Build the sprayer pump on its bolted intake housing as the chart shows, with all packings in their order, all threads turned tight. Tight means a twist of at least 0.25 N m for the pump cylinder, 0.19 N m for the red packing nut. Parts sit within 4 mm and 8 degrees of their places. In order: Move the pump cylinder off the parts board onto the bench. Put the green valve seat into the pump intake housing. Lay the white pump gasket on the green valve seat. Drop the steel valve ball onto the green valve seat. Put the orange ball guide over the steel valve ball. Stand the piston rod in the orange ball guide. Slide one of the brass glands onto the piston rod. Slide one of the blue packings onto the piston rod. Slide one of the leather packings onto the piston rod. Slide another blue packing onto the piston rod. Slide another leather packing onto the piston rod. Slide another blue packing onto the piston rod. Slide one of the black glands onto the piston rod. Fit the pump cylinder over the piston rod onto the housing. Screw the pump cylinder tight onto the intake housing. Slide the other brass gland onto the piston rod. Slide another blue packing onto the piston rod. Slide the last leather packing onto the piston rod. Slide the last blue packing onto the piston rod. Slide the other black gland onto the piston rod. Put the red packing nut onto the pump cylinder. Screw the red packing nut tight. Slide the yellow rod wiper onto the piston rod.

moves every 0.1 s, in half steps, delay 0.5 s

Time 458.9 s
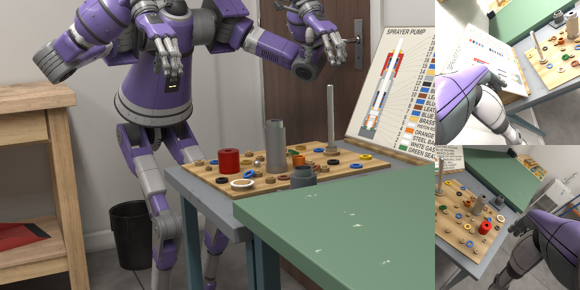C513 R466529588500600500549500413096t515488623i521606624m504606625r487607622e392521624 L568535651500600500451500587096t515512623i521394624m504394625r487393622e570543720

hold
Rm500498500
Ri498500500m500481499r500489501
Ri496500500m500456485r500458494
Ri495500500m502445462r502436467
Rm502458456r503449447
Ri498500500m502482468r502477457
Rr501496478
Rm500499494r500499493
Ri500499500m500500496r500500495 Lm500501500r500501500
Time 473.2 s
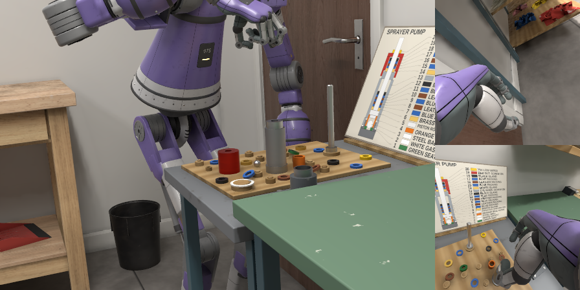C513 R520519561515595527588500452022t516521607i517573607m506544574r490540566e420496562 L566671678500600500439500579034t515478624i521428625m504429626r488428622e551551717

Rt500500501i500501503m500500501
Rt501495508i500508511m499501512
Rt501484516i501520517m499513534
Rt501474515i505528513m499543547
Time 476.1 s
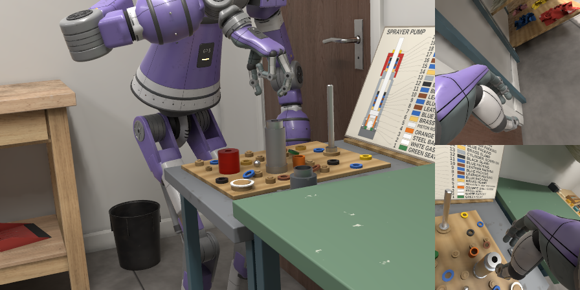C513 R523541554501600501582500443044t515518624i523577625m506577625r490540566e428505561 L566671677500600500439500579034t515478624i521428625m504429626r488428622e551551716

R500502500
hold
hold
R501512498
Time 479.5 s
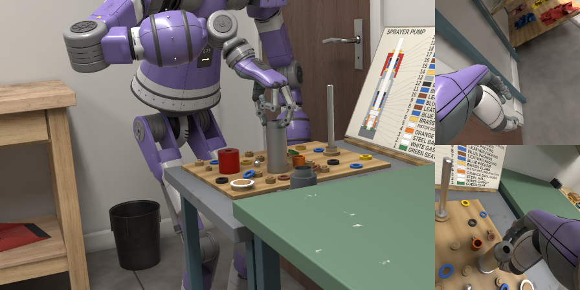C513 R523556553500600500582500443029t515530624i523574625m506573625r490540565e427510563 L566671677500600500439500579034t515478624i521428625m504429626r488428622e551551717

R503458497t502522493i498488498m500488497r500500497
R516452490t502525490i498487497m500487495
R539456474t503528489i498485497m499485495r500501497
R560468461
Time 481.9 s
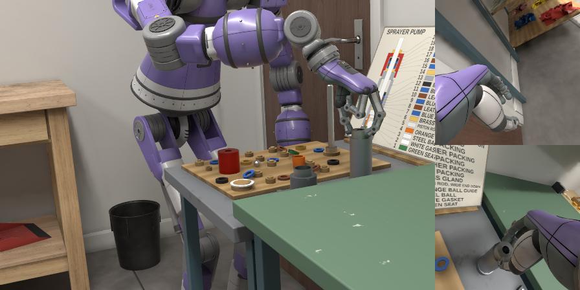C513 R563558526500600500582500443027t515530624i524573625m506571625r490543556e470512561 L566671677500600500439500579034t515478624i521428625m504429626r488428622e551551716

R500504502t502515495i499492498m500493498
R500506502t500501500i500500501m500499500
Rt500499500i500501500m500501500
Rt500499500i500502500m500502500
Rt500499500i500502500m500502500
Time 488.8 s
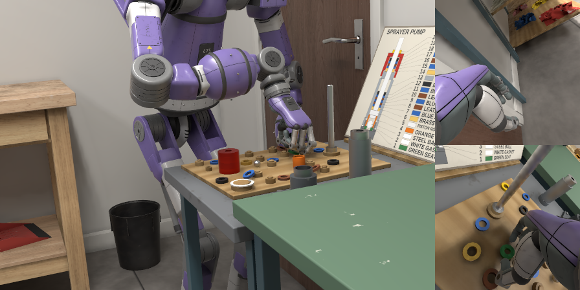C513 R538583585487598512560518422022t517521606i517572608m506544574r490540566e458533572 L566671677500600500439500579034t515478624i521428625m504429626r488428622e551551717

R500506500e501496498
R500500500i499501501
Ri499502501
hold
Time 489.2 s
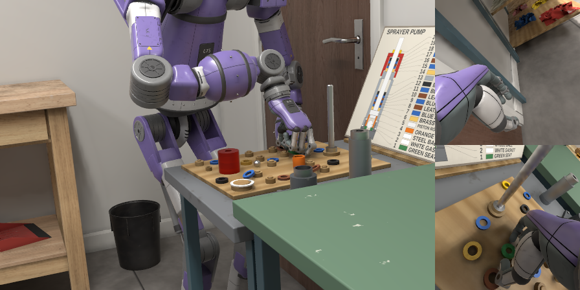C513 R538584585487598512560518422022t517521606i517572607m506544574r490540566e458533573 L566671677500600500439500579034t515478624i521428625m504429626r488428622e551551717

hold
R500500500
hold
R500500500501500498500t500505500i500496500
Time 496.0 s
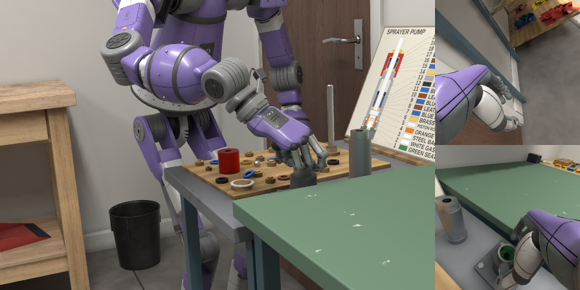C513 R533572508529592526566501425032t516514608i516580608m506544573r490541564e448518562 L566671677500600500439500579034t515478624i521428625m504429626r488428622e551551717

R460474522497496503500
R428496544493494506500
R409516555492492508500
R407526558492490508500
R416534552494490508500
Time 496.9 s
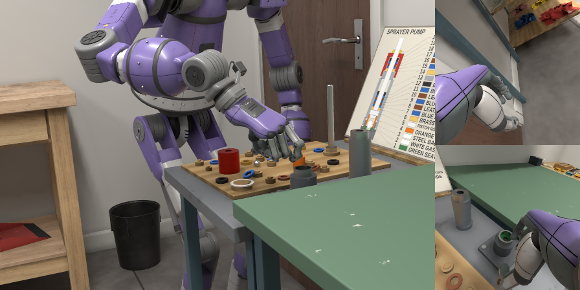C513 R515570518522595521570499429032t515515608i515579609m506543574r490540566e425515566 L566671677500600500439500579034t515478624i521428625m504429626r488428622e551551717

hold
hold
hold
R500506498
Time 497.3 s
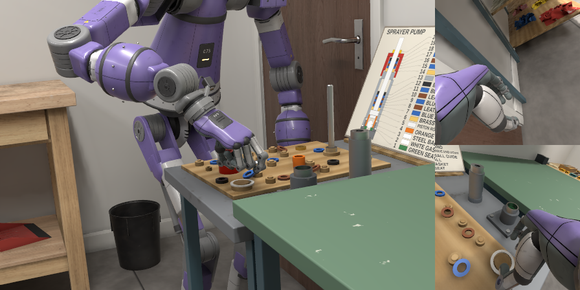C513 R504579525518596519573500432032t515515608i515579609m506543574r490540566e416513570 L566671677500600500439500579034t515478624i521428625m504429626r488428622e551551717

R500512498
R500514498
R500512500
R500508500
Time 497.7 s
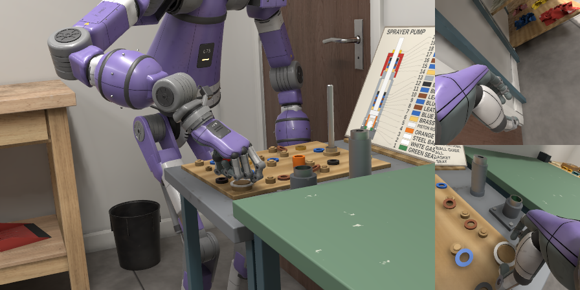C513 R504580526517597519574500432032t515515608i515579609m506543574r490540566e417514570 L566671677500600500439500579034t515478624i521428625m504429626r488428622e551551717

hold
hold
hold
Rt501505498i501495498
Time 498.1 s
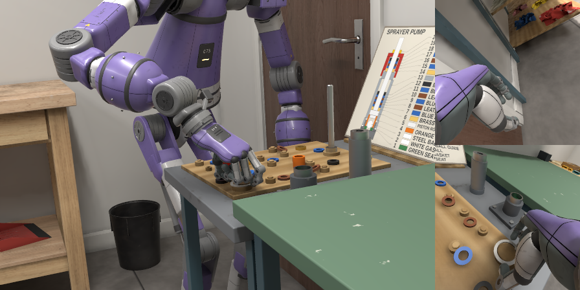C513 R504583525517597519574500432032t515515608i515579609m506543574r490540566e417515570 L566671677500600500439500579034t515478624i521428625m504429626r488428622e551551717

hold
Rt501504499
Rt500501500i500499500
Rt500503499i500497499m500500499r500500499
Rt500504499i500496499m500500497r500500497
R500494500
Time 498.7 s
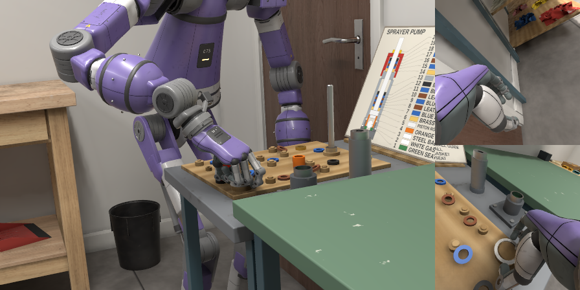C513 R504583525517597519574500432027t516518607i516576608m506543574r490540566e417515570 L566671677500600500439500579034t515478624i521428625m504429626r488428622e551551717

R500486500t500504499m500500497r500500497
R509470494t501505499i501495499m500500497r500500497e502484491
R523454486500500502500m500500497
R541446475503498505500t500504499m500500497r500500497
R561452464506498507500
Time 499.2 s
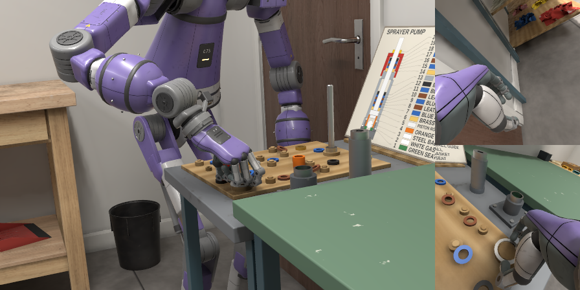C513 R504583525517597519574500432025t516519606i516575607m506544572r490540563e417515570 L566671677500600500439500579034t515478624i521428625m504429626r488428622e551551717

R575458455508498508500m500500497r500501497
R581464451508498508500
R581474451506498509500m500500497r500501498
R579486452506498509500
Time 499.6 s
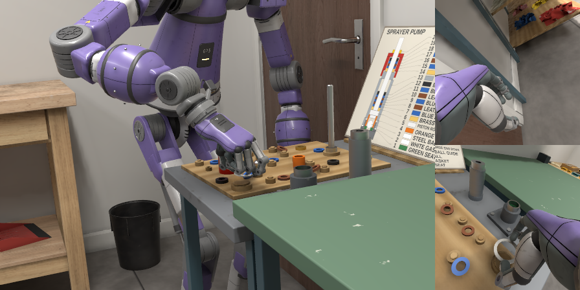C513 R508574522516597520574502433025t517519606i517575607m506544568r490540560e421513567 L566671677500600500439500579034t515478624i521428625m504429626r488428622e551551716

R561502464504498507500
R534518479m500501499r500501499
R510524491
hold
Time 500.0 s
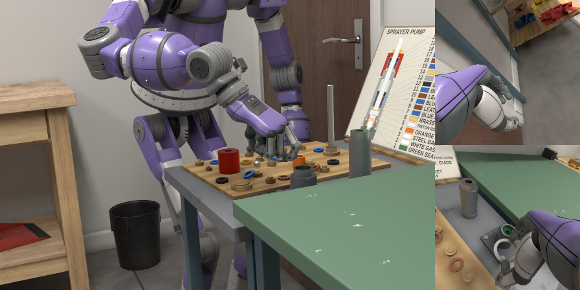C513 R524567513510596526575510434025t516519606i517575608m506544565r490541557e442514561 L566671677500600500439500579034t515478624i521428625m504429626r488428622e551551716

hold
R500500500500500500500
hold
hold
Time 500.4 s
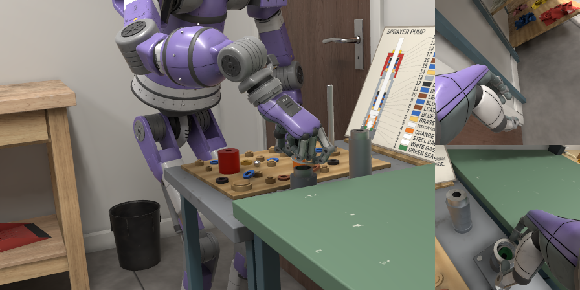C513 R533569508506596529575514435025t516519606i517575608m506544563r490542556e457513560 L566671677500600500439500579034t515478624i521428625m504429626r488428622e551551716

R500504500
R498508499
R498510500
R498508500
R498508500
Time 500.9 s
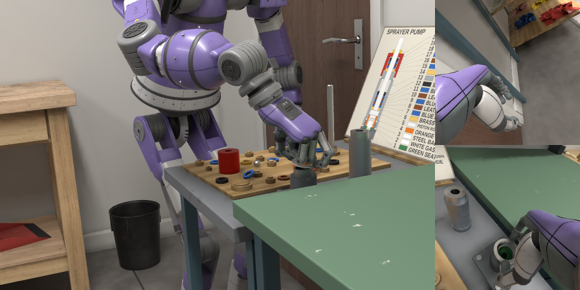C513 R533570508506596529575514435026t516519606i517575608m506545563r490542556e458513560 L566671677500600500439500579034t515478624i521428625m504429626r488428622e551551716

R498506500
R497504503498500499500
R497502503497500495500
R497502503494500491500
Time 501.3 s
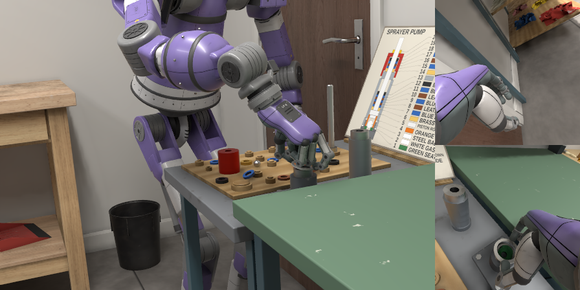C513 R532571508506596529575514435026t516519606i517575608m506545563r490542556e458514560 L566671677500600500439500579034t515478624i521428625m504429626r488428622e551551716

R499504502491500488500
R498508500488500486500
R500510500491500488500
R500510500
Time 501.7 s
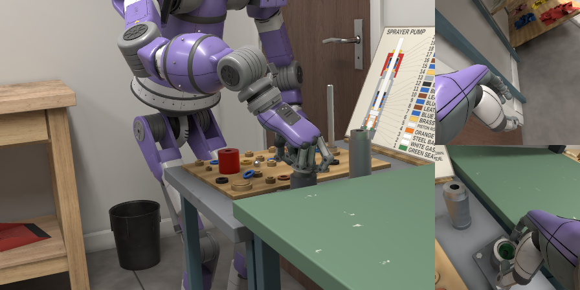C513 R532572508507596527575513435026t516519606i517575608m506545563r490542556e456515560 L566671677500600500439500579034t515478624i521428625m504429626r488428622e551551716

R500512500
hold
hold
hold
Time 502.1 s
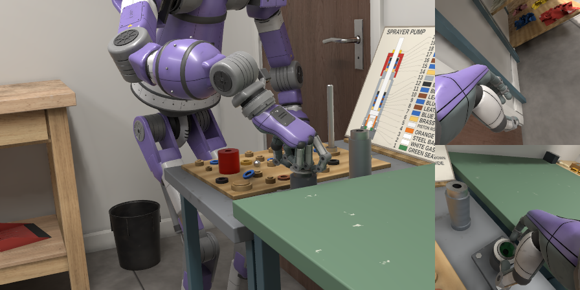C513 R532573508515597521576502435026t516519606i517575608m506545563r490542556e450518562 L566671677500600500439500579034t515478624i521428625m504429626r488428622e551551716

Rt500502500i500497500
Rt500499500i500499500
Ri500501500
Rt500498500i500502500
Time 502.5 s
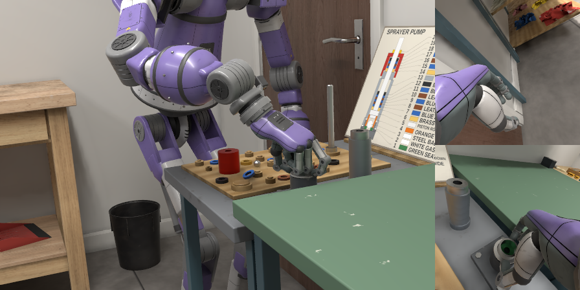C513 R532575508517596520576500435026t516519606i517575608m506545563r490542556e450519562 L566671677500600500439500579034t515478624i521428625m504429626r488428622e551551716

Rt500498501i500504500m500500501
Rt499495504i499506504m500499505r500499505
Rm500498507
Rt499496503m500499507r500500506
Rm500500506r500499505
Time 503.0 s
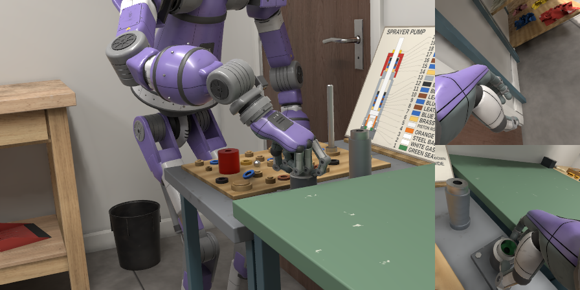C513 R532575508517596520576500435027t516518606i516576608m506545563r490542556e450519562 L566671677500600500439500579034t515478624i521428625m504429626r488428622e551551716

Rr500499505
R500492500
R500476500m500500501e492486492
R500462500e487480491
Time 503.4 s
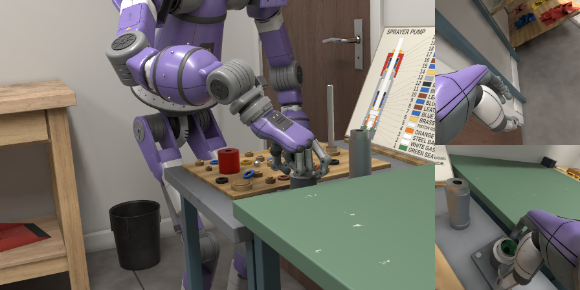C513 R532575508517597520576500435035t515513611i516582612m506543571r490541562e450519562 L566671677500600500439500579034t515478624i521428625m504429626r488428622e551551716

R502458500e489482490
R500468500e492488494
R500484500
hold
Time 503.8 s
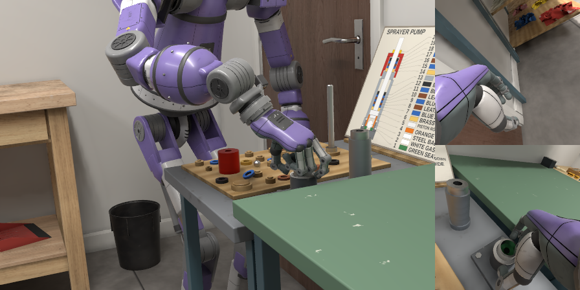C513 R532572508517597520576500435035t515512611i516582612m506543574r490540566e450517562 L566671677500600500439500579034t515478624i521428625m504429626r488428622e551551717

hold
R494504518499506502500t500503497i500497496
R487508540495514505500t501509496i501491496
R476512570494522508500t502512496i502488497
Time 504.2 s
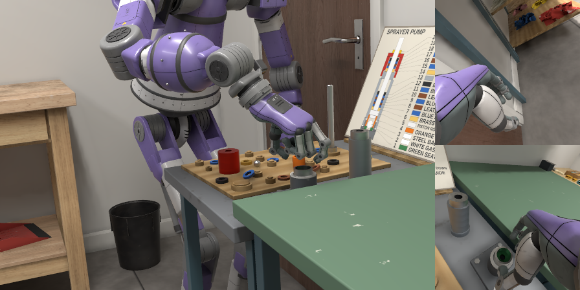C513 R532566508517597520576500435035t515512611i516582612m506543574r490540566e448515560 L566671677500600500439500579034t515478624i521428625m504429626r488428622e551551717

R469514592494528510500t501506499i500499500
R467516601495534512500t500502499i500498499m500500499r500500499
R469514602495534512500t500497500i500497500m500500501r500499500
R468514598495534512500t501501499r500500501
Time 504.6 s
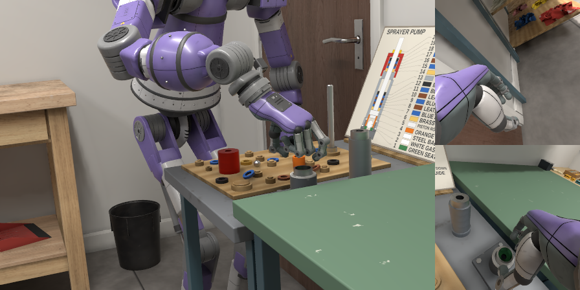C513 R531567511516597518573501431030t515515609i516578609m506543574r490540566e444515561 L566671677500600500439500579034t515478624i521428625m504429626r488428622e551551717

R467516601493534512500m500500501r500500501
R469516600493534512500t500503500e501530520
R469516600495534512500t500502500i501497499m500500499r500500499e512536522
R471524592495532512500t500501500i500500499e520542524
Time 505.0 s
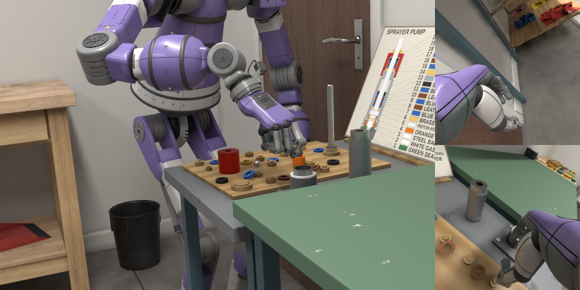C513 R524570531511599510556502417021t516522607i517572608m506543574r490540565e432518566 L566671677500600500439500579034t515478624i521428625m504429626r488428622e551551717

R476534578497528511500i500499499e525544525
R484538553498518509500t500501500i500501500
R494538524499508504500m500500501r500500501
R498526507
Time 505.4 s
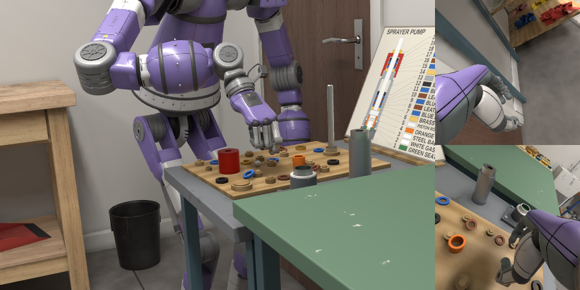C513 R517573552505600503533501406017t517524606i517569608m506543574r490540566e430525570 L566671677500600500439500579034t515478624i521428625m504429626r488428622e551551717

hold
hold
hold
R500506502
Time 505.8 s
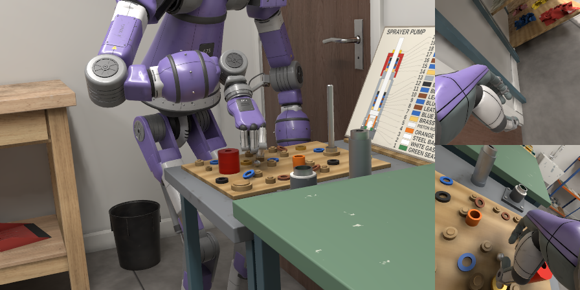C513 R514581563501600500520500402016t517525606i517568607m506543574r490540566e433532575 L566671677500600500439500579034t515478624i521428625m504429626r488428622e551551717

R500512502
R500516502
R500514500
hold
hold
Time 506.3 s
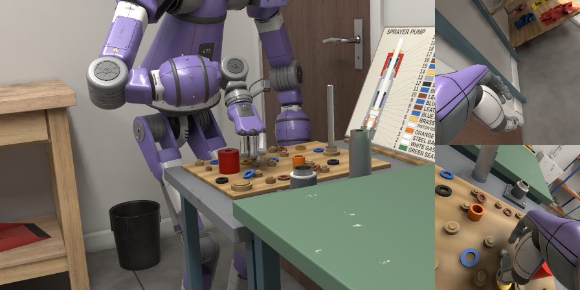C513 R514582563500600500520500402016t517525606i517568607m506543575r490540566e433532575 L566671677500600500439500579034t515478624i521428625m504429626r488428622e551551717

hold
Rt500503500i500497500
Rt500505500i500496500
Ri500496500
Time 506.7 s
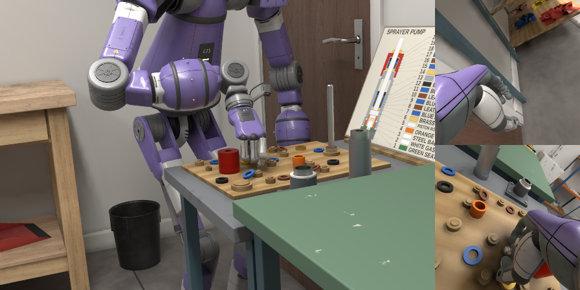C513 R514584563500600500520500402016t517525606i517568607m506543575r490540566e433533576 L566671677500600500439500579034t515478624i521428625m504429626r488428622e551551717

Ri500495500
hold
R500502500t500502500i501495500
Rt500502500i501495500
Rt500503500i501495500
Ri499500500
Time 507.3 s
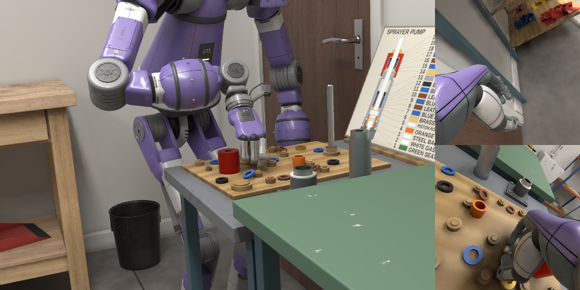C513 R514585563500600500520500402010t518529606i518565607m506543575r490540566e433533576 L566671677500600500439500579034t515478624i521428625m504429626r488428622e551551717

Rt500501499i500499499m500500499r500500499
Rt500502498i500497498m500500497r500500497
Rt500500499i500497499
R500498500t500501500m500500497r500500497
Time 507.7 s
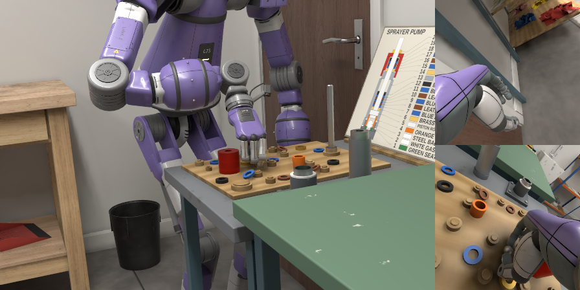C513 R514585563500600500520500402005t518531606i519559608m506543575r490540566e433533576 L566671677500600500439500579034t515478624i521428625m504429626r488428622e551551717

R500488500m500500497r500500497
R501476494m500500497
R508466473500492500500r500501498
R519460450500484500500
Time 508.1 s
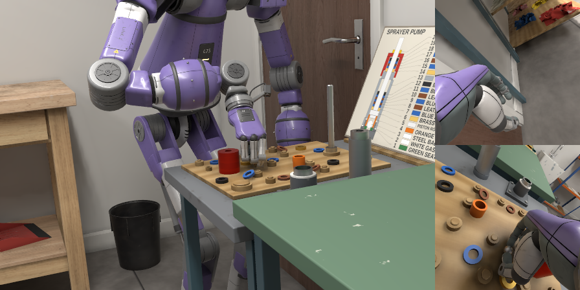C513 R514585564500600500520500402004t517532606i518559607m506543573r490540565e433533576 L566671677500600500439500579034t515478624i521428625m504429626r488428622e551551717

R527464425500478500500
R530470410500474500500e504458466
R532474404500472500500e506458468
R532474406500470500500e512462472
